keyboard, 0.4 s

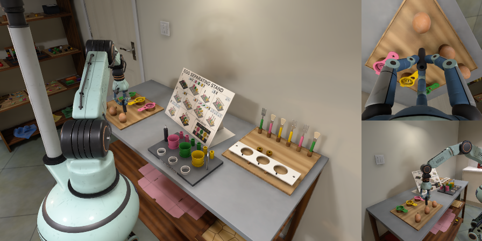R -357 679 1223, 0 100 0, -85 0 52, 15, tips 0 -15 146, 13 8 146, -14 8 146. Base. Camera 1596, -1 55 83, 100 2 0

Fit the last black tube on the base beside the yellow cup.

> d51 r23 s53 x15
